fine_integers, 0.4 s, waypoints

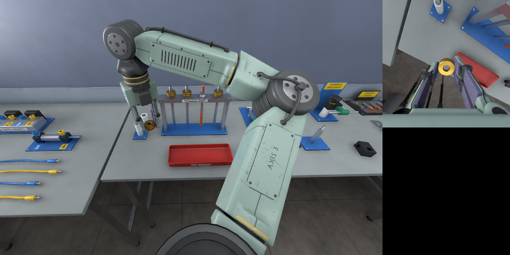R 567 242 176, 0 -1 -100, 71 -71 1, 33. Camera 236 19 511, 70 16 -69, 23 -97 0
56669,24159,17617,28936,12031,2,3297

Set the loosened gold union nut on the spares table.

55239,25877,8617,28169,13951,35,0
